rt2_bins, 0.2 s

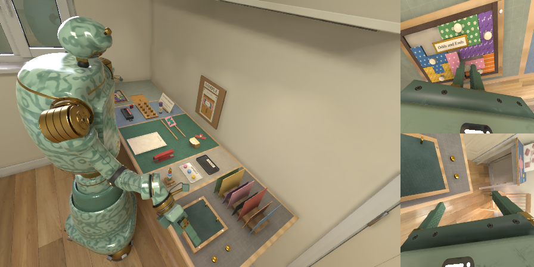R 436 -502 145, 56 -49 -67, 31 -63 72, 110. L -8 703 36, -1 0 -100, -4 -100 0, 14. Base. Camera 327 -767 777, 25 77 -59, 97 -19 15

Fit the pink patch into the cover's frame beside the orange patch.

0 128 128 128 128 128 128 0 128 128 125 128 128 128 254 128 128 128
